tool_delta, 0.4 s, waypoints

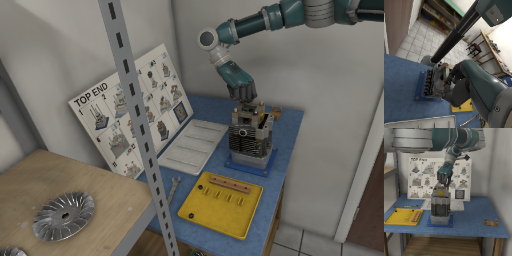R 119 442 764, 5 100 -4, 68 -6 -73, 4, tips 17 32 107, 19 58 108, 6 44 74, -10 40 66, -22 39 59. Base. Camera 1443, -6 57 82, 99 10 0

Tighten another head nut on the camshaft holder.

R499498501500495603496t501507496i501494496m500500495r500500495l501501496 B500500500
